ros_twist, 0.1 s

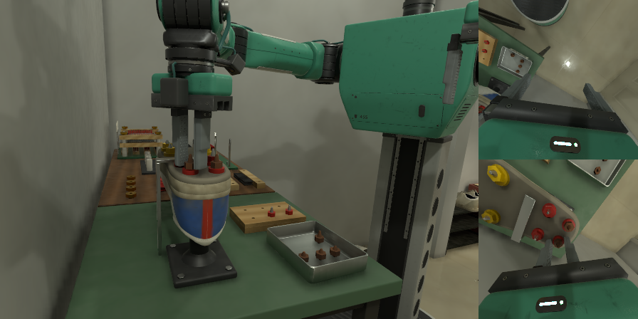R 753 -57 191, 1 0 -100, -26 96 0, 25. L 473 253 295, -1 0 -100, 0 100 0, 110. Camera 1001 299 286, -68 -70 -21, -72 69 4

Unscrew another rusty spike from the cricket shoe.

right_twist: {linear: {x: 0.000, y: 0.001, z: 0.000}, angular: {x: 0.00, y: 0.00, z: 0.00}}
right_gripper: {position: 0.030}
left_twist: {linear: {x: 0.000, y: 0.000, z: 0.000}, angular: {x: 0.00, y: 0.00, z: 0.00}}
left_gripper: {position: 0.110}
